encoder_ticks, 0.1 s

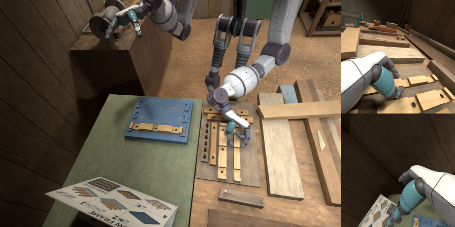R joints 18 14 3 136 2 -70 91, 650 -262 483, 80 50 -33, 53 -85 -1, 119, tips 21 -14 152, 30 130 154, 6 130 154. L joints 21 12 -22 87 -40 -92 146, 658 319 38, 63 26 -73, 38 -92 0, 19, tips 21 -30 153, 23 -85 155, 8 -54 93. Torso joints 551. Camera 1134 376 892, -44 -42 -79, -55 82 -13
2253,2210,2086,3595,2076,1257,3089,119,21,-14,152,30,130,154,6,130,154,2282,2182,1801,3041,1598,1002,3711,19,21,-30,153,23,-85,155,8,-54,93,551

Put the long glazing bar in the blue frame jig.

2253,2210,2086,3595,2076,1257,3089,119,21,-14,152,30,130,154,6,130,155,2281,2182,1802,3037,1598,1007,3714,7,21,-39,153,24,-75,155,8,-54,94,551
